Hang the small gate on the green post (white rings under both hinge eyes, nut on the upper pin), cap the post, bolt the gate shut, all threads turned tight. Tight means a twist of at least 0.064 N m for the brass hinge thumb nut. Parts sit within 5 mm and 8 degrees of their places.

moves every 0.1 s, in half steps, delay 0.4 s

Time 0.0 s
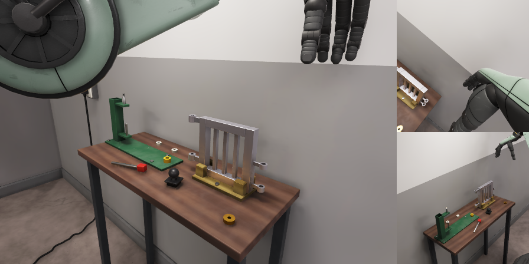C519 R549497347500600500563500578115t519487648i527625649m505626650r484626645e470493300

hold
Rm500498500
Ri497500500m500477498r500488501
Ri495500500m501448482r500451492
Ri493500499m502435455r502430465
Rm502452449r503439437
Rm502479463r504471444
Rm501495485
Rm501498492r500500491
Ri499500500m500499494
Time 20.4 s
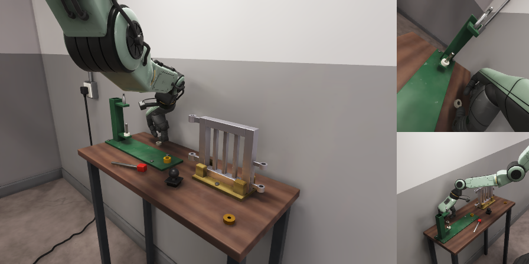C519 R467575459511599507448500585020t522529629i523583630m508552589r487549579e463493352

hold
R500502500
hold
hold
hold
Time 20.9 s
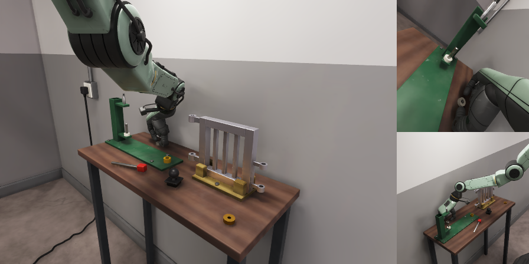C519 R467580460511599507448500585020t522529629i523583630m508552589r487549579e464491354

R500502500
hold
R500502498
Ri500500501
hold
R500504500
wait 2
Rt500502500i500499501
Rt500505500i501495500
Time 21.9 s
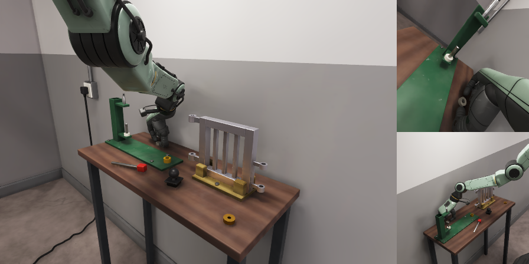C519 R467580460511599507448499585020t522529629i523583630m508552589r487549579e464491354

hold
R502502498i501495500
Rt500502500i500496501
R500502498i500496501
Rt500502500i500496501
Rt500503500i501495500
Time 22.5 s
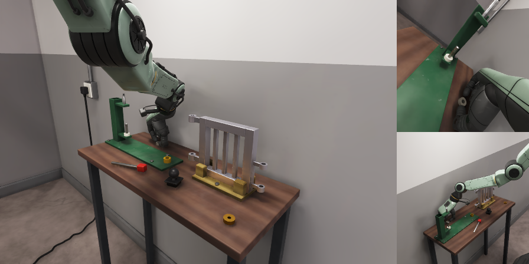C519 R467580460510599507448499585014t523533629i523579630m508552589r487549579e464491355

Rt500504500i501495500
Rt500499500i499500500
Rt500501499i500499499m500500499
Rt500503498i500498498m500500496r500500496
hold
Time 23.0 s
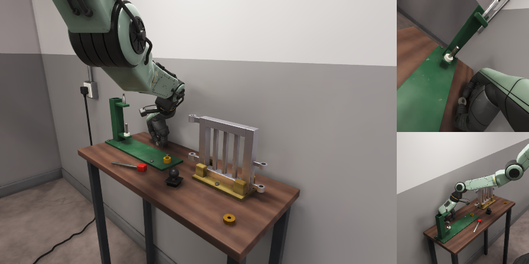C519 R467580460510599507448499585008t523536629i524574630m508552589r487549579e464491354

R500500500i500497500m500500496
Rm500500496r500500497
Rm500500496r500500497
Rt501503499i501496499m500500496r500500497
R500498500m500500496r500501497
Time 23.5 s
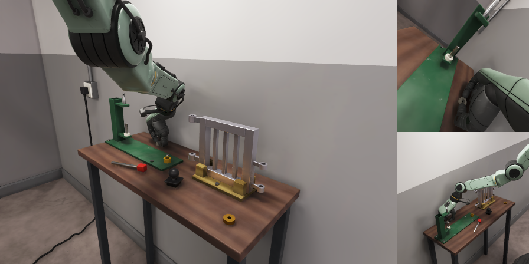C519 R467581459511599507448500585006t522537628i524572629m508552586r487549576e464491354

R498482498503506494500
R496464494507510489500
R493454487505516492500m500501499r499501498
R490446481502524496500
R490442477500530500500
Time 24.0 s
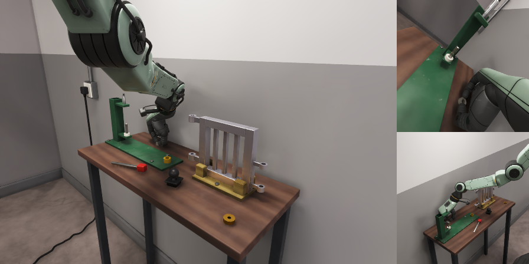C519 R467580459511599507448500585006t522537628i524572630m508552581r487549572e464491354

R490440473498534502500
R488438473496534504500
R484438475498534506500
R482442481498536506500
R479442486497536506500
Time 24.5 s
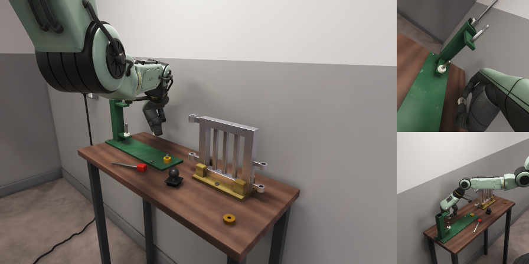C519 R465567455517598507465499594007t523537628i524572630m508553578r486551569e457501340

R475442492498534506500
R474442498498536506500
R470442502498536506500
R468442507500534504500
R469446509500534504500
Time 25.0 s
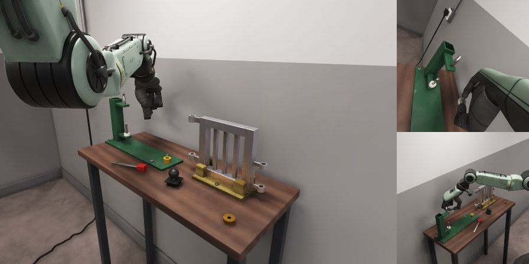C519 R460550449513599501498499600007t523537628i524572630m508553578r486551569e453504333

R467446511500534504500
R465448511500536506500
R467454513502536506500
R469464513502534504500
R473474510502534504500
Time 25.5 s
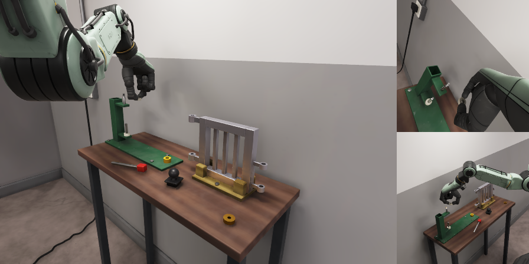C519 R452534449507600498532499595007t523537628i524572630m508553578r486551569e448502338

R475488508502534504500
R479506508502534506500
R484522505504530506500
R492534503504524504500
R498534500502516502500
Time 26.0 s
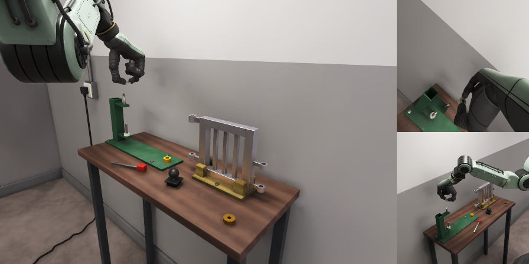C519 R443523452502600499562499578007t523537628i524572630m508553578r486551569e441497347

R500518500
R500504500500502500500
hold
hold
hold
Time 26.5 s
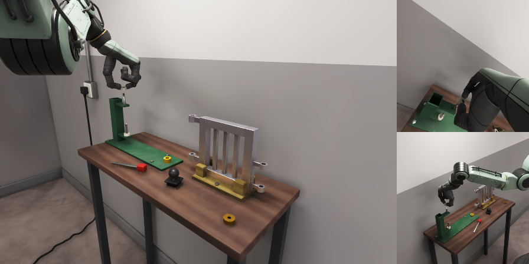C519 R439529454498600503580500560007t523537628i524572630m508553578r486551569e437494350

R502506498
R502514498
R500518500
R500518500
R500524500
R500532500
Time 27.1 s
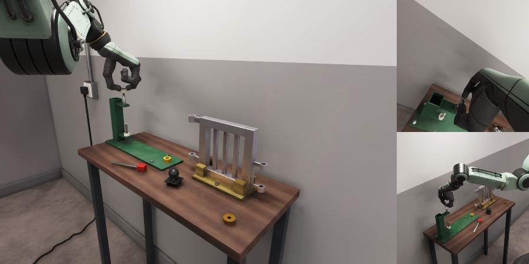C519 R440530454498600503581500559007t523537628i524572630m508553578r486551569e437494350

R500534500
R500532500
R502520500
hold
hold
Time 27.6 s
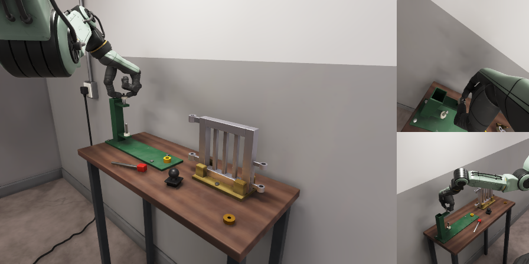C519 R439537454498600502581500559007t523537628i525571630m508553578r486551569e438495348

hold
Rt500502501i500499502m500500501
Rt501498508i499510512m500497513r500500501
Rt498478519i498529520m498505542r501499503
Rt497462519i501547517m499547566r501499506
R500508500t496459512i505542505m501566557r501498508
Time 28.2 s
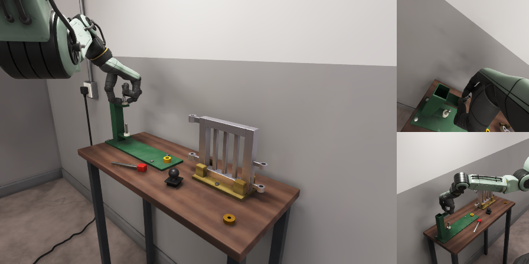C519 R439541454498600503581500559007t523537628i525571630m508553578r486551569e438496348

Rt499475502i507523498m502558529r500499507
Rt499486498i503508498m500528505r500499505
Ri503502501m500517500
Rt499495499
R506494496t500506501i502493501m500494500
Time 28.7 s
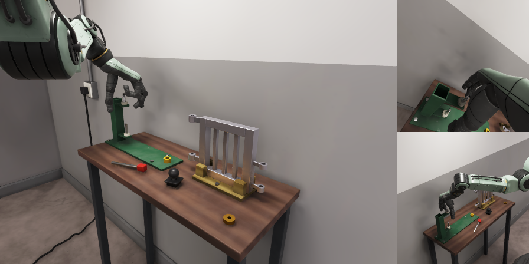C519 R440541454498600502581500559081t520502650i525616651m508588645r487549575e438496348

R517482487500498500500t500511501i500489501m500489500
R534474471t500514501i500488501
R552472454500496500500t500511500i500489500m500493500
R568476444t500510500i500489500m500492500
R573482440498496500500t500510500i500490500m500490500
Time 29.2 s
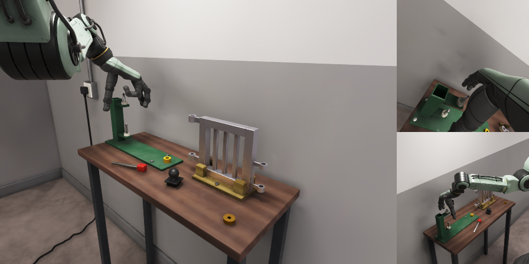C519 R440540453498600503580500559108t520492649i531620650m508618650r487548580e438496347

R577488437498494498500t500510500i500490500m500489500
R577490437t500509500i500490500m500489500
R575488440498496498500t500509500i500489500m500489500
R575488440498496500500t500509500i500490500m500489500
R577490439500496500500t500509500i500495500m500494500
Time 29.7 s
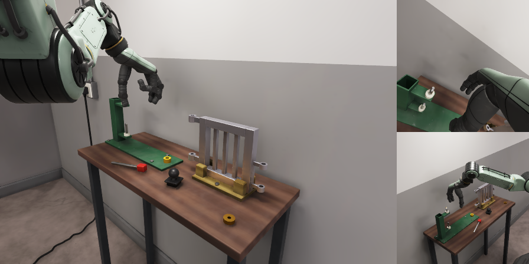C519 R457534439498600502578500563075t520510649i531602650m508604650r487548580e445503336

R577490439500496498500t500502500i500497500m500496500
R575488440498496498500t500503500
R575488438498496498500t500501499i500497499m500497499r500500499
R575490438498496498500t500501500i500499500m500499500r499500500
R577490437498496498500t500501500
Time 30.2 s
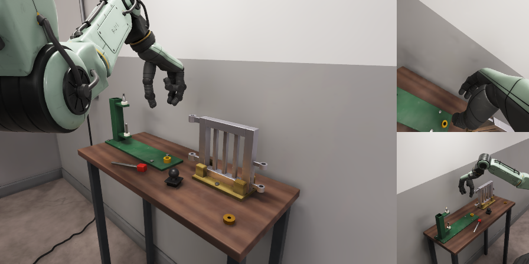C519 R478530421498600502575500566047t520523649i531589650m508589650r487548580e452509320

R577488439498496498500
R575488440500496498500
R573490442500496498500r501500500
R572496442498496498500
R558506453498496498500
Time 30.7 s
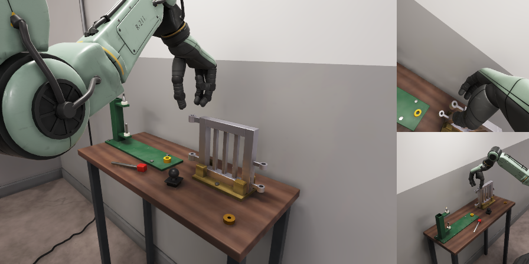C519 R497527405499600501572500569044t520524649i531587650m508587650r486548580e455511308

R534520473
R513524489
hold
R500502500
R500500500500498500500
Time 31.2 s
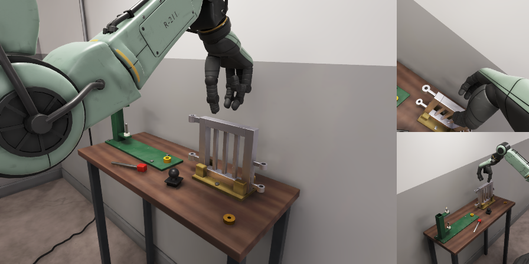C519 R518527388500600501569500572044t520525649i531587650m508587650r487548580e456511302

hold
R500500500500500500500
hold
hold
R504514504500498500500t500504500i500496500m500496500
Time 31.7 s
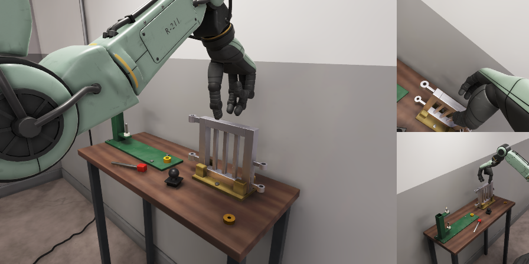C519 R518529387500600500569500573044t520525649i531587650m508587650r487548580e456512301

R506528505500496500500t500503499i500498499m500498499
R504532504500496500500t500507499i500496499m500497499r500500498
R502530502t500502500i500498500m500498500r499500500
R500526502t500501500i500499500m500499500
R500522500t500504500i500498500m500497500r500500498
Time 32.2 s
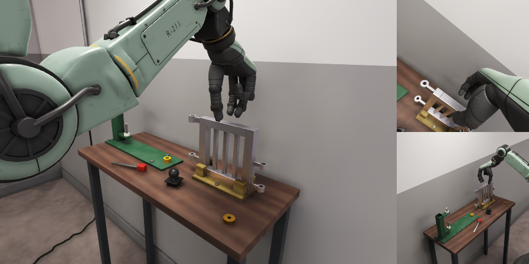C519 R519531388500600500568500573040t520526649i531585650m508586650r487548580e455512301

R500514500t500499500i501500500m501500500r500500501
Rt500503500i500499500m500498500r500500499
Rt500498500m500500501r500500502
hold
Rt500501500m500499500
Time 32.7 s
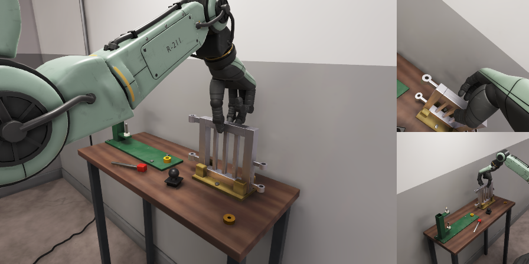C519 R519539389500600500567500574032t520531648i531582650m508582650r486548578e454512299

Rt500504500i500496500m500495499
Rm500494499
Rt500499500i500496500m500495500
Ri500496500m500496500
R500500500500498500500i500496500m500496500
Ri500496500m500495500
Ri500496500m500495500
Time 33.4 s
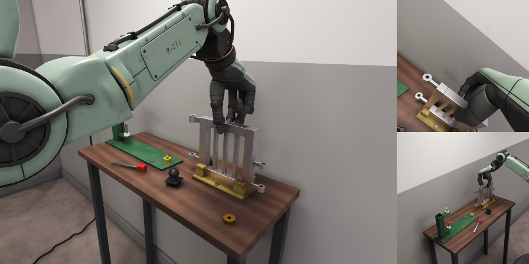C519 R519539389500600500567500574027t520533649i531579650m508578650r486548580e454512299

Ri500496500m500495500
Ri500496500m500498500
Ri500496500m500501500
Ri500495500
Rt500508499i499498499m500496499r500500499
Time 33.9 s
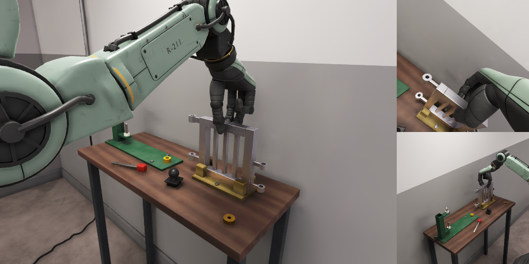C519 R519539389500600500566500575023t520531648i531573650m508571650r486548580e454512299

Rt502524494i498491496m499489495r500500497
Rt504537487i497485493m499483492r500500496
Rt504539485i497481492m499482491
Rt504539485i497480492m499480491r500500496
Rm498480490
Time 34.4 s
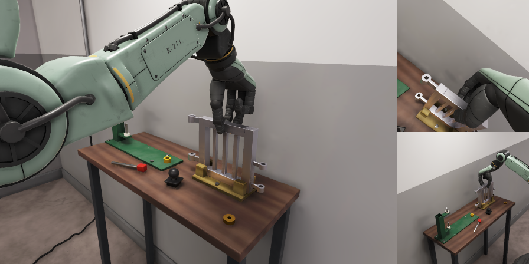C519 R519539389500600500566500575021t520530649i531569650m508570650r486548580e454512299

Rr500500497
Rt503540484r500501497
hold
R500496498r500501497
R500478498
